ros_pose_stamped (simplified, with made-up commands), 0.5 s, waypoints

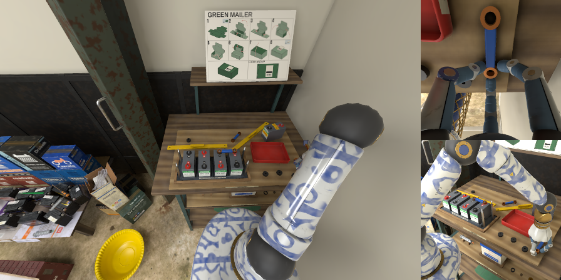R 398 -333 877, -1 0 -100, -51 -86 0, 22, tips 0 -18 147, 18 10 147, -17 10 147. Base. Camera 19 148 1549, 67 -2 -74, -4 -100 0
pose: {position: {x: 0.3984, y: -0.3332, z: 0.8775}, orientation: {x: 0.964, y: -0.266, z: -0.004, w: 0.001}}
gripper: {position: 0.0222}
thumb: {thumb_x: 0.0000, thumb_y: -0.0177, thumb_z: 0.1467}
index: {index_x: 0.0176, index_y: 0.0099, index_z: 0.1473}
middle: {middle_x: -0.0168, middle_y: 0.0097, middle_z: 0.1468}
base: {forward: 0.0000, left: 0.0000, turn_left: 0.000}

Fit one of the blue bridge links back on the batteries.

pose: {position: {x: 0.3979, y: -0.3330, z: 0.8762}, orientation: {x: 0.964, y: -0.266, z: -0.005, w: -0.002}}
gripper: {position: 0.0020}
thumb: {thumb_x: 0.0000, thumb_y: -0.0092, thumb_z: 0.1426}
index: {index_x: 0.0058, index_y: 0.0030, index_z: 0.1417}
middle: {middle_x: -0.0064, middle_y: 0.0040, middle_z: 0.1421}
